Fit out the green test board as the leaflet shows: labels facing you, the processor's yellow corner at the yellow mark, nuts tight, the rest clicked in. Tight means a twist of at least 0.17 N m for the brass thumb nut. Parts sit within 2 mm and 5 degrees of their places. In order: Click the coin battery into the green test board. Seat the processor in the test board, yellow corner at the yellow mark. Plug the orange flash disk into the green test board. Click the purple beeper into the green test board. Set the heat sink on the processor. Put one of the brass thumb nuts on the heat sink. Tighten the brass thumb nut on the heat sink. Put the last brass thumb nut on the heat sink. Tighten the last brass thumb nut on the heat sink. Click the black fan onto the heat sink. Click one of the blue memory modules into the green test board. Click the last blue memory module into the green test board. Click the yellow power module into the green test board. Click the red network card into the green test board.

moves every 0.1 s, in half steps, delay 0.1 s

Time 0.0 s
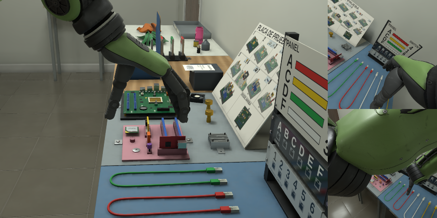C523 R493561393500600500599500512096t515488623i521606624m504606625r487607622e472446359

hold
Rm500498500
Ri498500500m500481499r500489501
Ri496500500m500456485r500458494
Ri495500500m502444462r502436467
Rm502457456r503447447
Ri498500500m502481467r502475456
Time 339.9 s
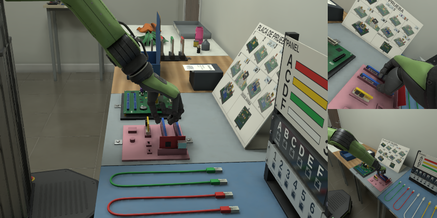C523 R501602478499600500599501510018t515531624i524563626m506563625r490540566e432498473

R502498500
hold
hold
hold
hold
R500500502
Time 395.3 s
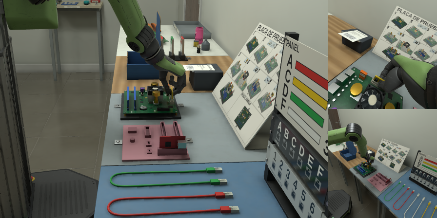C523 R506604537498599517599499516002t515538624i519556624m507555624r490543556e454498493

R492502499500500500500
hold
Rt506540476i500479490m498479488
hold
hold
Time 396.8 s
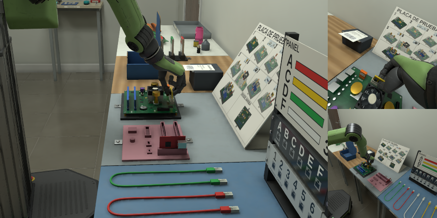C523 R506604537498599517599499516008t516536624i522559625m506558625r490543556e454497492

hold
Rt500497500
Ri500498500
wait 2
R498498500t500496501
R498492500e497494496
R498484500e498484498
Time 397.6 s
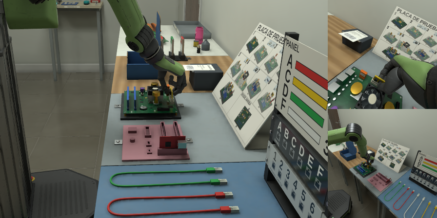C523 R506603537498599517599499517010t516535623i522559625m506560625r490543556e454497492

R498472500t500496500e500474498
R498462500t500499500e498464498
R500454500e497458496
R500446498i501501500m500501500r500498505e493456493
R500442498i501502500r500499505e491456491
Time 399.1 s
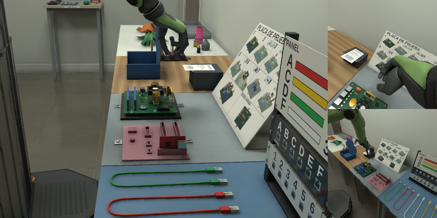C523 R506568537500598518599498517014t516532624i524561625m506561625r490541566e453463491

R498446498e498454498
R498448498e500454500
R498450498e500454500
R498450498e500454502
R500448498e500452500
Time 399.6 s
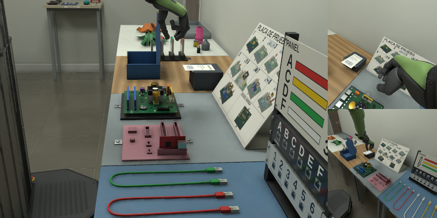C523 R506555537499598518599498517014t516532624i524561625m506561625r490541566e453450491

R498448498e500454500
R498448498e500454500
R498452500e502452502
R498458498e507452507
R498470500e507462507
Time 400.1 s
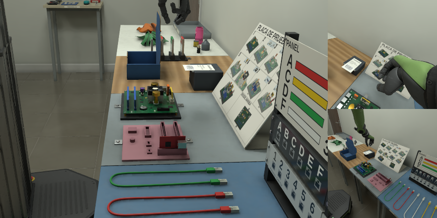C523 R506543537499599517599498517014t516532624i524561625m506561625r490541566e453438492

R500482500e503480504
hold
hold
hold
hold
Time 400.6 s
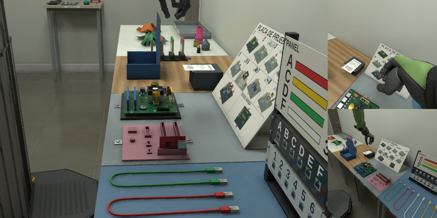C523 R506541537498599517599499516014t516532624i524561625m506561625r490541566e454435492

R519488487499504494500i500501500m500501500
R540476468498510486500
R560466448497514478500
R568458434497518474500
R569452426497520474500
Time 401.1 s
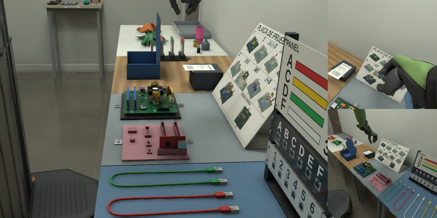C523 R517535527513598515599486508015t516532624i524562625m506562625r490541566e449437487

R566450423497520474500
R560450419497522474500
R555450414497524474500t499500501
R549452411497524476500
R542454408497524478500
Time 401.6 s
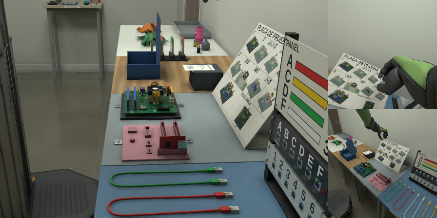C523 R533522506536593507593464490015t515532624i524562625m506562625r490541566e440442480

R535456402497526478500
R529458399497528478500
R521464396497528480500
R514466393498530482500
R508474392498532482500
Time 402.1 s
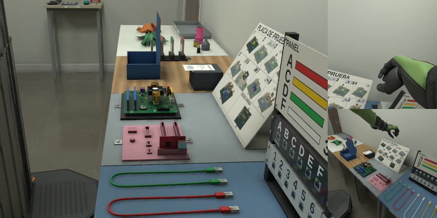C523 R541512479552585494580449469015t515532625i524562625m506562625r490541566e432450474

R499478389498532484500
R491490388500534486500
R485494389500534486500
R478510392502536488500
R474520395503536492500
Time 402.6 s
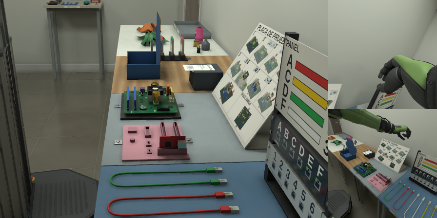C523 R539510450558578478561440448015t515532625i524562625m506562625r490541566e425466471

R468532399505538495500
R465544406508538497500
R461556416510538501500
R456566427510536503500
R454576442513534504500
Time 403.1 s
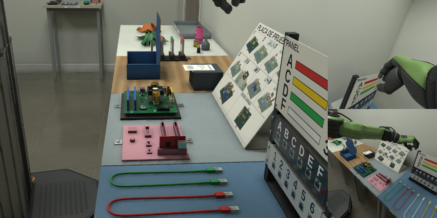C523 R529523426550580466539444427015t515532625i524562625m506562625r490541566e423484474

R452586454515532506500
R454594472515530510500
R456598486516528512500
R462602501518524514500
R466604515518522514500
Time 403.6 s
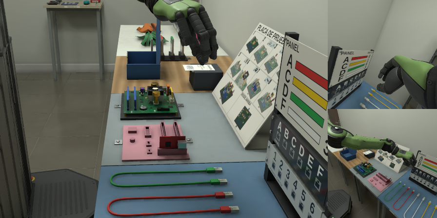C523 R517548419534588467523459412015t515532625i524562625m506562625r490541566e427499482

R469602528520520513500
R473600538520518515500
R476598550520514515500
R482594559520512517500
R485590567520508517500
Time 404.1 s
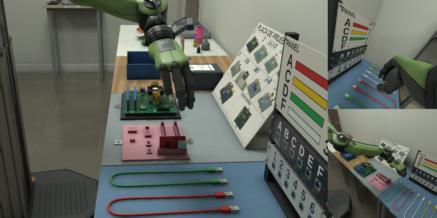C523 R509575430517597480513478403015t515532625i524562625m506562625r490541566e433510493

R487584572520506517500
R490580580520506515500
R493572582520504515500
R496558573516502514500
R497542557511502511500
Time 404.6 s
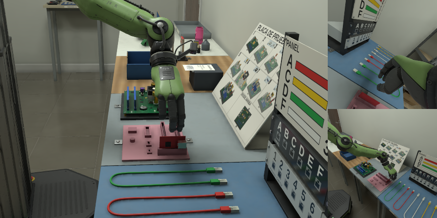C523 R506594450503600497511496401015t515532625i524562625m506562625r490541566e440516504

R498522533507500505500
hold
hold
hold
hold
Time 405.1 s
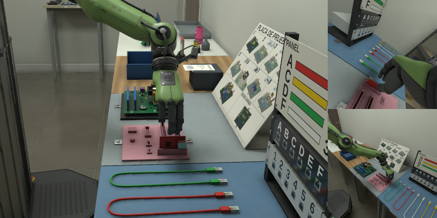C523 R506597454501600500511499401015t515532625i524562625m506562625r490541566e441517506

hold
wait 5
R500494500
R500486500e502486502
R498484500e504484501
Re502490502
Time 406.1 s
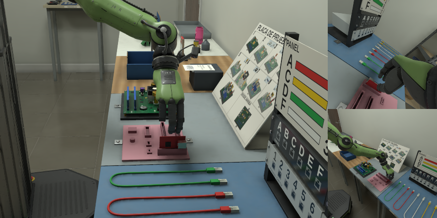C523 R506595454501600499511499401015t515532625i524562625m506562625r490541566e441514506

R498500502
hold
hold
hold
R494514499504504499500
R490526497506506501500
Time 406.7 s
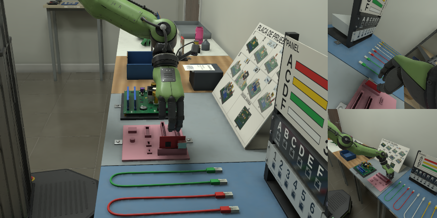C523 R506595454501600500511500401015t515532625i524562625m506562625r490541566e442514507

R492522499
R498508500502502500500
hold
hold
hold
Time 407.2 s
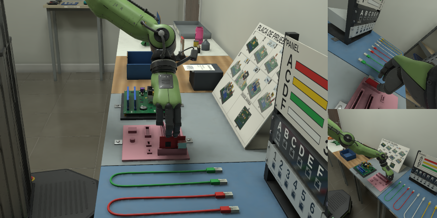C523 R505599454501600503508503400015t515532625i524562625m506562625r490541566e445513508

hold
R500502502
R500504502e496508499
R498506500e496512499
R500508500e498510498
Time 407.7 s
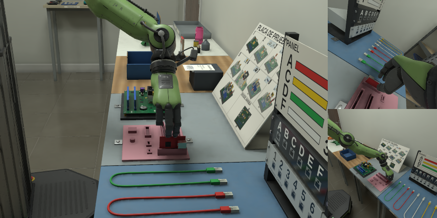C523 R505599454501600503508503400015t515532625i524562625m506562625r490541566e445514508

R500508500e500508500
R500508500e500510500
R500508500e500510500
R500510500e500510500
R500510500e500510500
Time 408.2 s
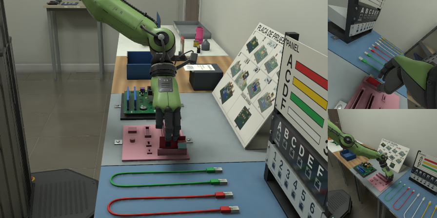C523 R505602454501600503508503400015t515532625i524562625m506562625r490541566e445516508

R500508500e500510500
R500506500e500508500
R500504500e500506500
R500504500e500504500
hold
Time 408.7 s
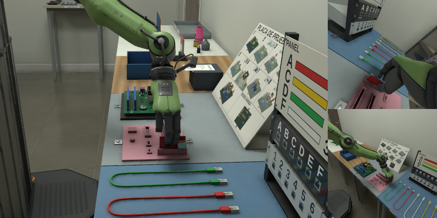C523 R505603454501600503508503400015t515532625i524562625m506562625r490541566e445518508

hold
hold
Rt500506500i500496500m500495500
hold
Rt500506500i500496500m500495500
Rt500506500i500496500m500495500
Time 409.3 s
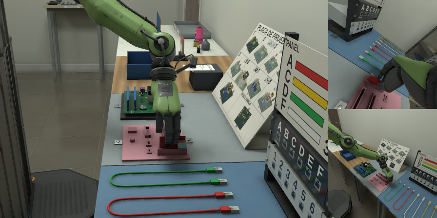C523 R505604454501600503508503400006t515537625i524558625m506557625r490541566e445518508

Rt500506500i500496500m500495500
Ri500495500m500495500
Rt500501499i500495500m500496500
Rt500504498i500499500m500499499
Rt501510497i499498499m500496498r500500499
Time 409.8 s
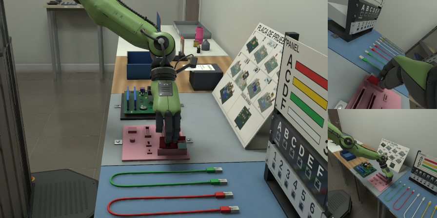C523 R505604454501600503508503400000t515539625i524553626m506553626r490541566e445518508

Rt502516495i498497498m500495497r500500497
Rt502517494i498495498m499493497
R498496500m499493496r500500497
R500484500i499495498r500500497e498484500
R500466500e500466500
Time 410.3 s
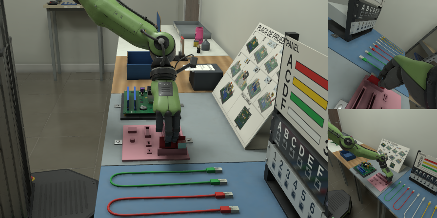C523 R505603454500600503508502400000t515542625i523554625m506554626r490541562e445517508

R500454500r500500497e502454500
R496460501e500462500
R498476502i499494497r500501497e500476500
hold
hold
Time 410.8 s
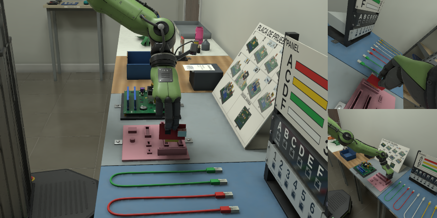C523 R505595454501600503508503400000t515542624i524554625m506553625r490541558e445509508

Rt501514495r500501498
R500498500
hold
R503490510498502500500
R508474527496504501500
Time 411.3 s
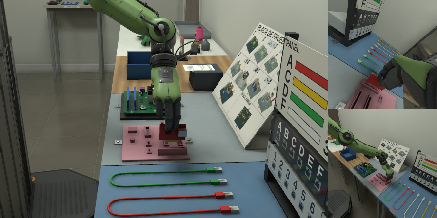C523 R505595455501600502507502400000t515542625i524554625m506553625r490542556e444510508

R507458550494508499500
R497446567494510499500
R484444579494510499500
R473442584496508501500
R463444584496508501500
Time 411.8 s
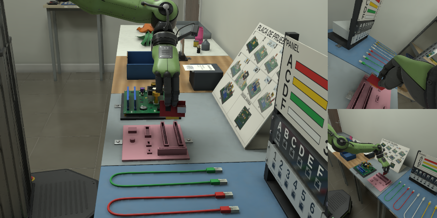C523 R503582471501600497500497400000t515542625i524554625m506553625r490542556e430517504

R454446581496506501500
R446448578498506500500
R439450575498506500500
R440454566498506500500
R449462553
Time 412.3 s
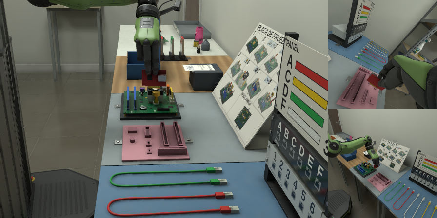C523 R489568490502600493495493400000t515542625i524554625m506553625r490542556e417519501

R465474537500504500500
R482488518
hold
hold
hold
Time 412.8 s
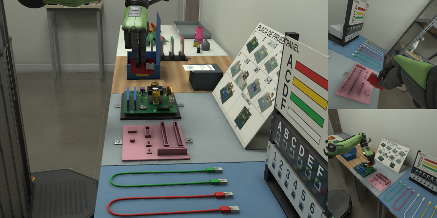C523 R484565494502600493493493401000t515542625i524554625m506553625r490542556e414520500

hold
hold
R502500502
hold
hold
hold
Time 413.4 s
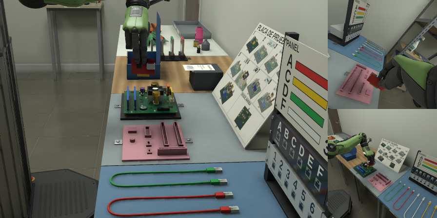C523 R484565495501600493493493400000t515542625i524554625m506553625r490542556e414520501

B500500504
B500500516
B500500534
R502498502 B500500550
R503498504 B500500555
B500500549
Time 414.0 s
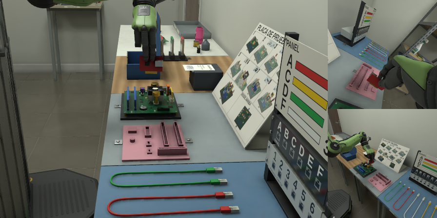C523 R493565507502600494503494400000t515542625i524554625m506553625r490542556e425520507

Rt500513495i499494498m499492496r500501500 B500500532
hold
R497500496
hold
hold
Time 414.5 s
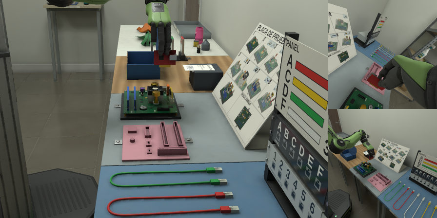C523 R499565517503600494511493401000t514542624i524554625m505553625r490543556e429520510

hold
hold
hold
hold
hold
